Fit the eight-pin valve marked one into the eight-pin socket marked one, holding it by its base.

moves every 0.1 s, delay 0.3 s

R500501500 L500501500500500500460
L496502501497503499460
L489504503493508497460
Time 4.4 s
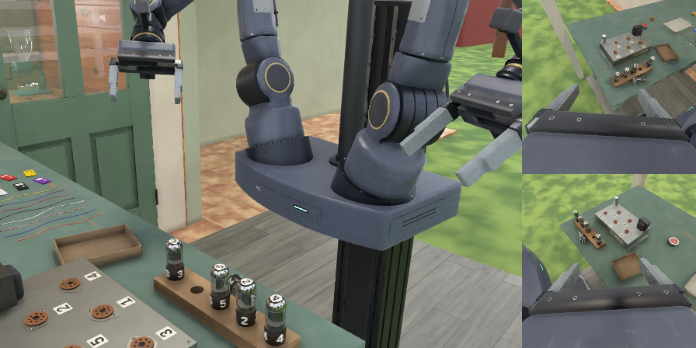C519 R446546482511565424402494481110e491468570 L553545389425563480476502597110e581464463

L482506505487515495500
L477509507482521493460
L475511509477526492460
L475512510474529491460
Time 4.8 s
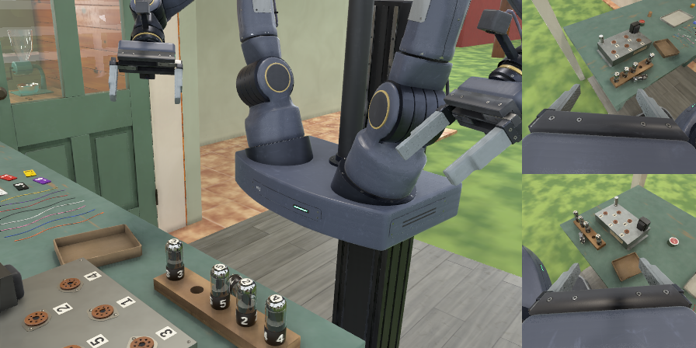C519 R446546482511565424402494481110e491468569 L550546390425563481483510598098e582464463

L476513511473531492472
L477513512474532493500
L477514513474533493500
L477515513473534494500
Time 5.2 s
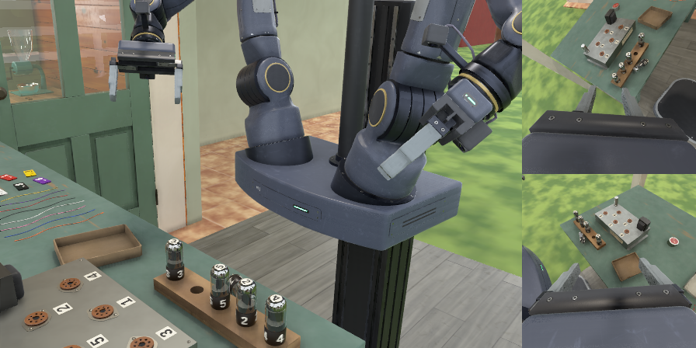C519 R446546482511565424402494481110e491468569 L539550393427567488524542587040e584464463

L478516514474535495500
L479516514475534496500
L479516514475534497500
L480517514476535498500
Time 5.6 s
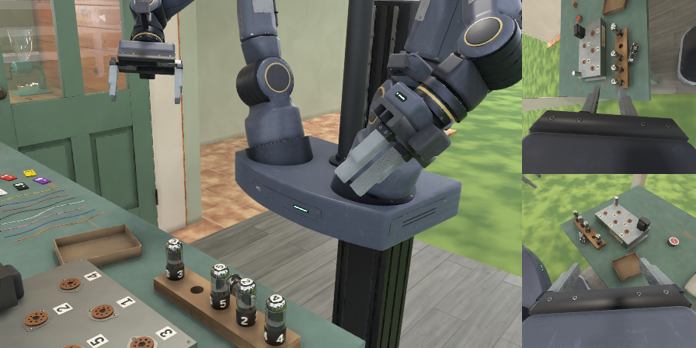C519 R446546482511565424402494481110e491468569 L530555398430571495559562551034e587465459

L481518515476536498500
L481518515476536499500
L482518515477536501500
L482519515477536502500
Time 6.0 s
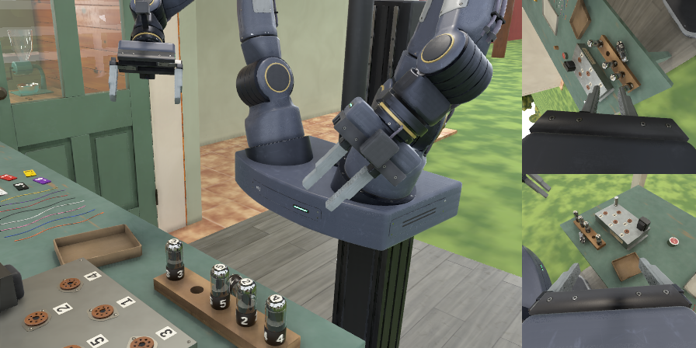C519 R446546482511565424402494481110e491468569 L520563404434575505573566484034e588466452

L483520515477537502500
L484520515478537503500
L484520514479537504500
L485521513480537505500
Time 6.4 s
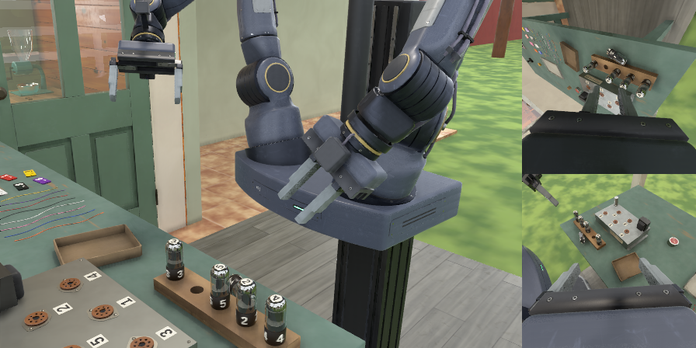C519 R446546482511565424402494481110e491468569 L512571410438578513549551429034e586468442

L485522513480537505500e490514468
L486523513480537506500
L487523512481537507500
L488524512482538508500
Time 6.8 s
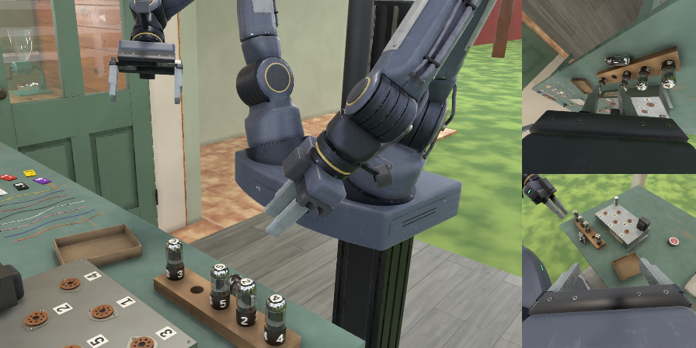C519 R446546482511565424402494481110e491468569 L505579416443579522499526403034e581471430

L488525512483537509500
L489526510484534509500
L491525508486530508500
L493524506489525507500
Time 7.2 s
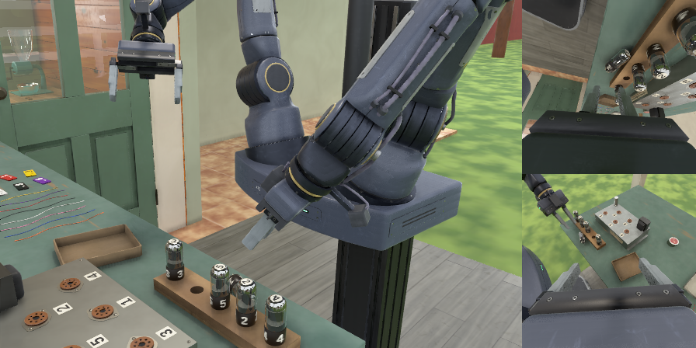C519 R446546482511565424402494481110e491468569 L499589421449581529447497416034e577479416

L495521503492518506500
L497517502495512504500
L499511501497506502500
hold
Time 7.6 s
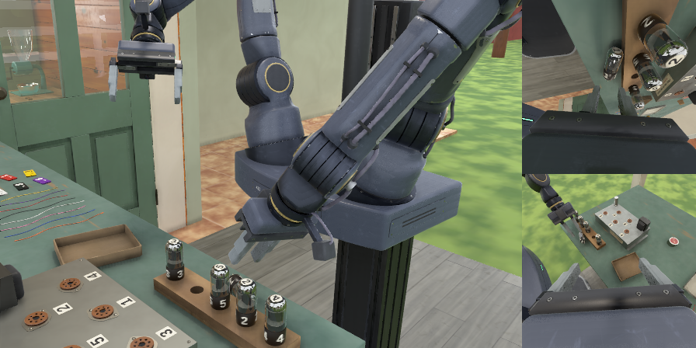C519 R446546482511565425402494481110e491468569 L496599424453581535419476446034e571489405

L501501500500500500500
hold
hold
L500502500
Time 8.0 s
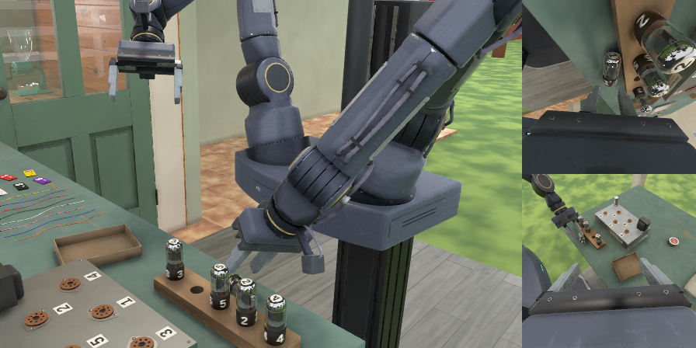C519 R446546482511565425402494481110e491468569 L495603424454581535416472454034e569493400

L500504500500501500500
L500506500
L499506500
L499506500
L499506500
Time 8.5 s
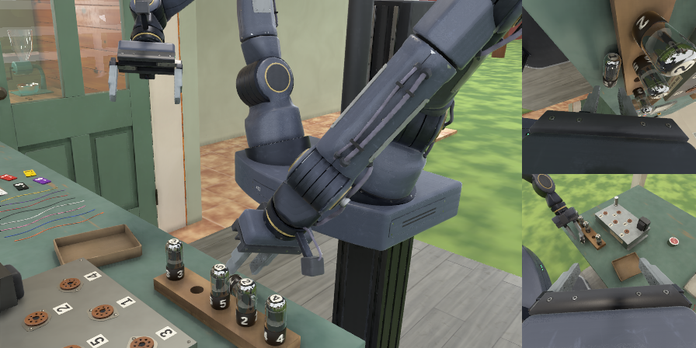C519 R446546482511565425402494481110e491468569 L495604424454581536415472455034e569494400

L499507499
L499506499
L499506500
L499506500
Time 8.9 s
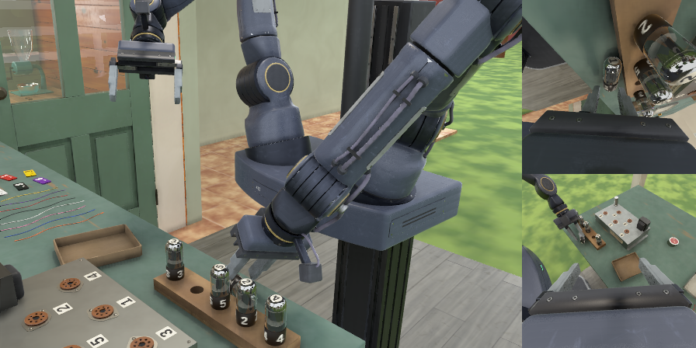C519 R446546482511565425402494481110e491468569 L494606424454581536415472455034e568496398

L499506500
L499506500
L499506500
L499507499
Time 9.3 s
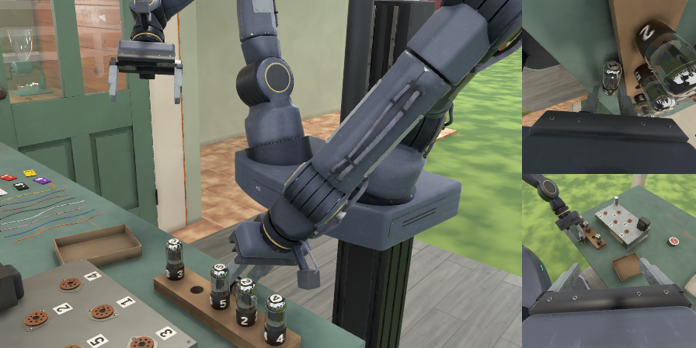C519 R446546482511565425402494481110e491468569 L494608423454581536415472455034e567498397

hold
L500503500
hold
hold
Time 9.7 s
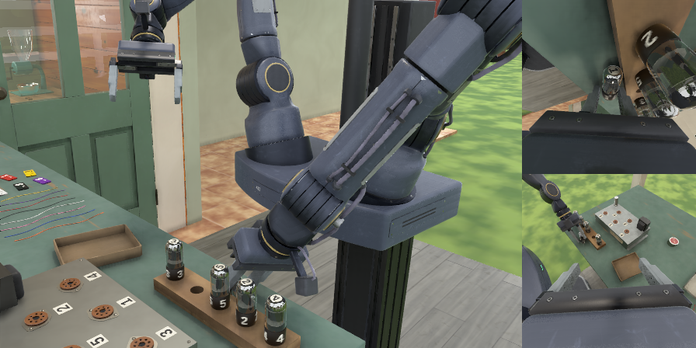C519 R446546482511565425402494481110e491468569 L493611423454581536415472455034e566500395

L500500500500500500467
hold
hold
hold
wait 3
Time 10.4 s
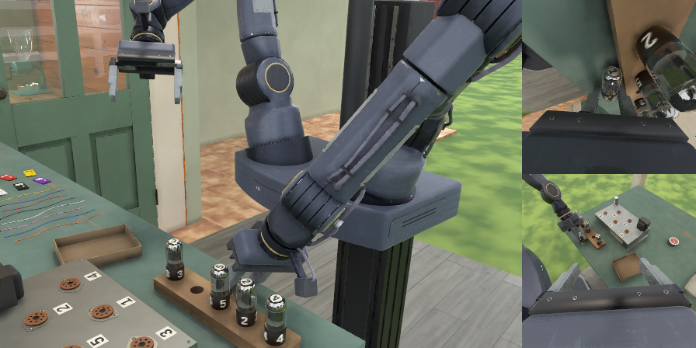C519 R446546482511565425402494481110e491468569 L493611423454581536415472455034e566500395

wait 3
L501502501
hold
hold
L502489502498501499500
L504475503495502499500
L506461505493503500500
L506455505492504500500
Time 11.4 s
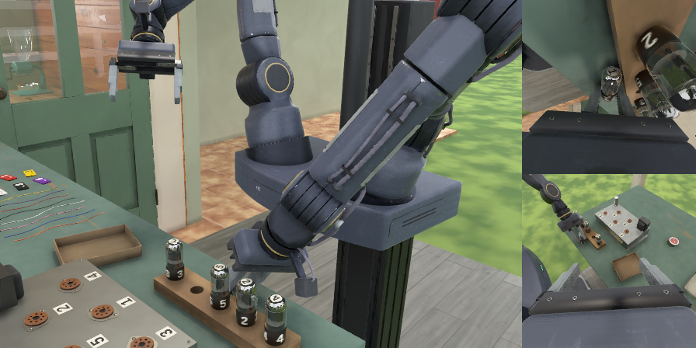C519 R446546482511565424402494481110e491468569 L493611423454581536415472455029e566500395

L501455501489505500500
L495461497486506500500
L489474492484507499500
L485484488483507499500
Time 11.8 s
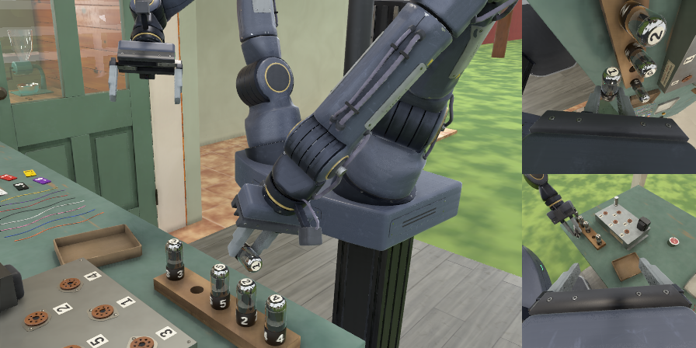C519 R446546482511565425402494481110e491468569 L495593425456585528413468462029e569485408

L481492485483507500500
L480494484482507500500
L480496484482507500500
L480496484482507500500
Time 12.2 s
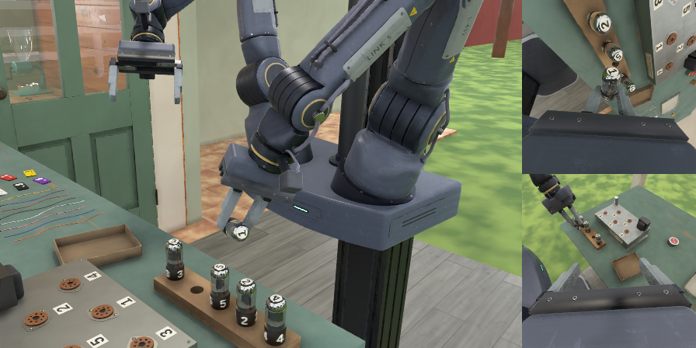C519 R446546482511565425402494481110e491468569 L491584421459590514410463477029e569475421

L479497484482507500500e474494517
L479498485482506499500
L479498484482507500500
L481500485482507500500
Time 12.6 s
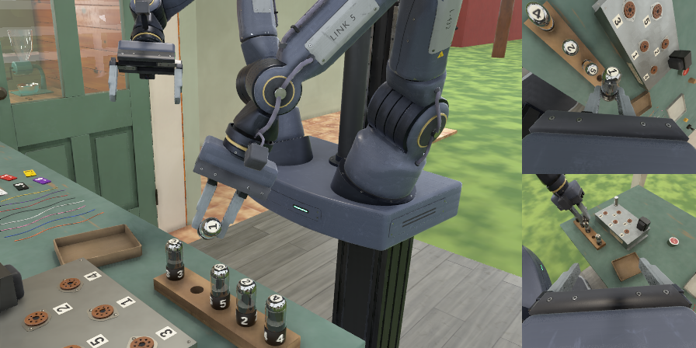C519 R446546482511565425402494481110e491468569 L483581414460592495408460497029e561473426

L481503485483507500500
L481504487483506499500
L483506488484506499500
L484507489484506500500
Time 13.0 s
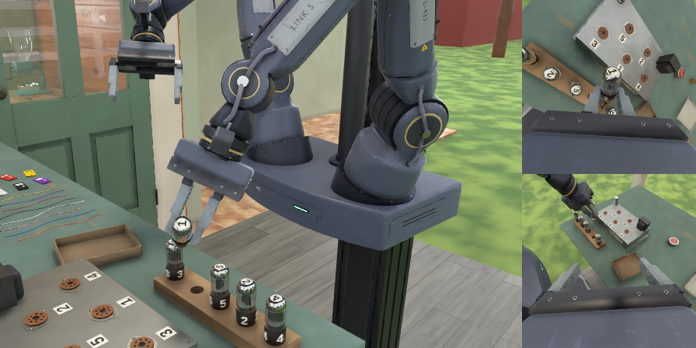C519 R446546482511565425402494481110e491468569 L473581407459587474409463519029e548471434

L486508490485506500500e437524586
L485505490485506500500e437540593
L484503488484506500500e444553583
L483504488483506500500
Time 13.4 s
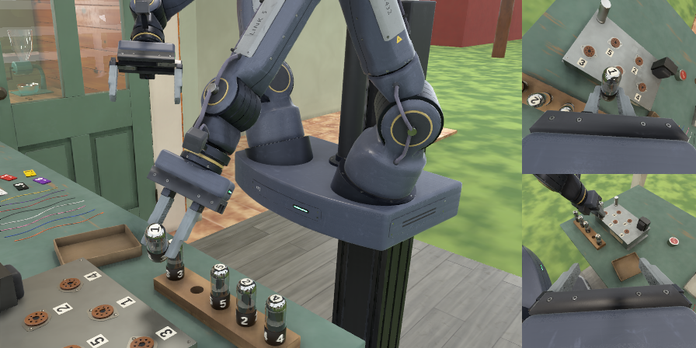C519 R446546482511565425402494481110e491468569 L466584402457580458411471534029e530473452

L482506487482506500500
L481508487482507500500
L482510488483507500500
L484512490485506500500
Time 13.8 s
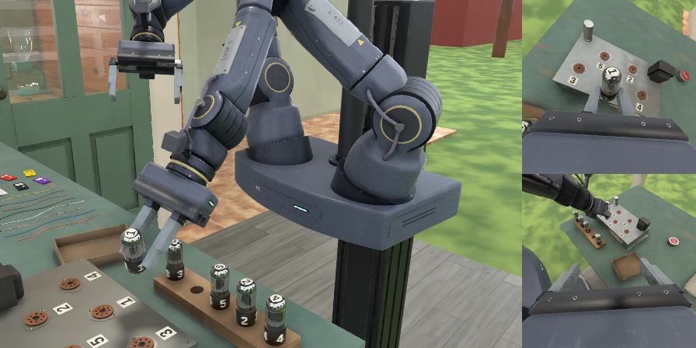C519 R446546482511565425402494481110e491467569 L458585397454570445414481548029e506492485

L487513492487505500500
L491511494491504500500
L495507496495502500500
L499504498
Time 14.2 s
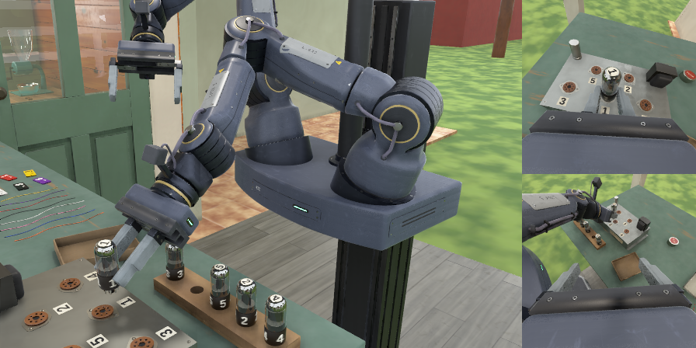C519 R446546482511565425402494481110e491467569 L451589392449556435419494559029e495521499

L501502499499500500500
L501501500
hold
hold
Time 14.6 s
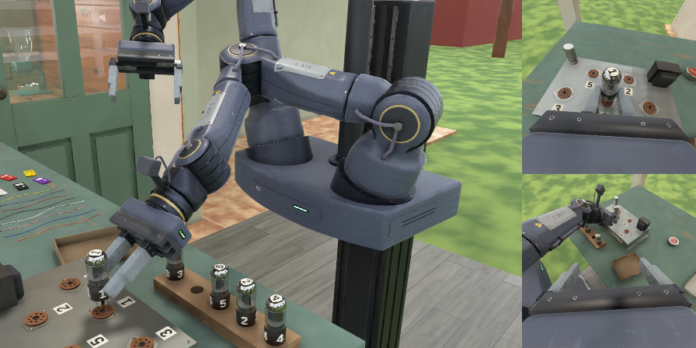C519 R446546482511565424402494481110e491467569 L448592391447552433421498561029e493534502

L501503500
L501506499
L501506499
L501505500
L501504500
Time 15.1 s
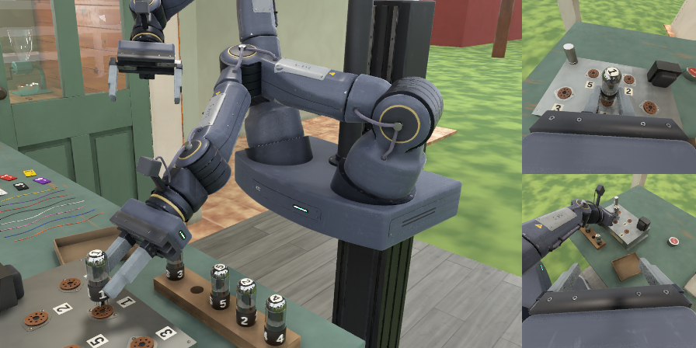C519 R446546482511565424402494481110e491467569 L448592391447551433421499561029e493535502

L501504500
L501504500
L501504500
L501505500
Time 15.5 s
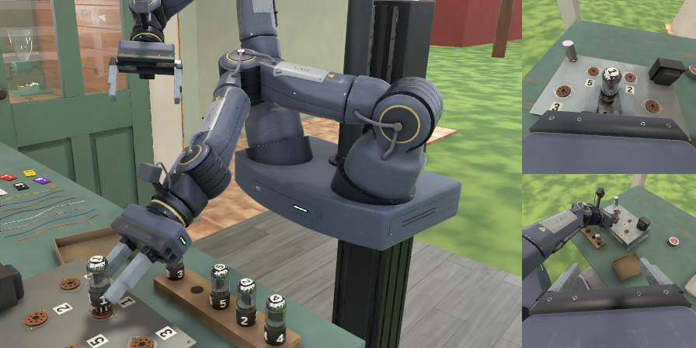C519 R446546482511565424402494481110e491467569 L449594391447551433421499561029e492537502

L501504500
L501505500
L501506500
L501507500
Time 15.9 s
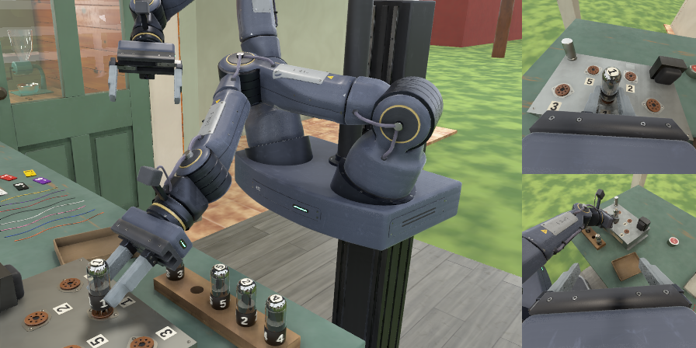C519 R446546482511565424402494481110e491467569 L449595391447551433421498561029e492539503

L501508500
hold
hold
hold
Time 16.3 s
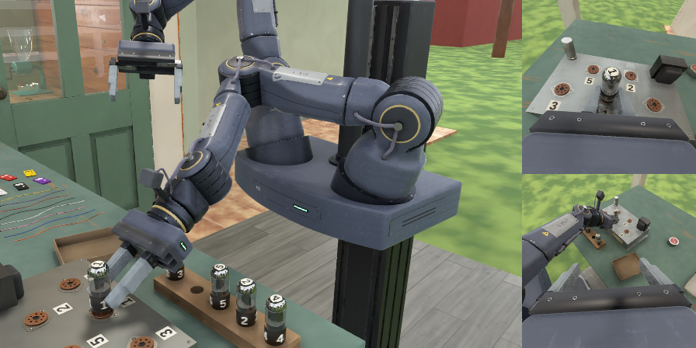C519 R446546482511565424402494481110e491467569 L449596391446551432421498561029e492541503

L501508500
L501510500
L501511500
L501513500
